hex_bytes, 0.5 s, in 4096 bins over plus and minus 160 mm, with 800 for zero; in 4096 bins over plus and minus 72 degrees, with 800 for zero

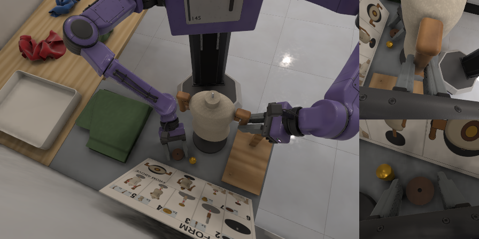R -101 776 171, 11 71 -70, -99 0 -16, 61. L 125 559 207, -69 68 25, 34 1 94, 20. Base. Camera 1559, -11 92 38, 99 12 0

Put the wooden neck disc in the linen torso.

8027F9807800800800C7E800800800800800800FFF800800800
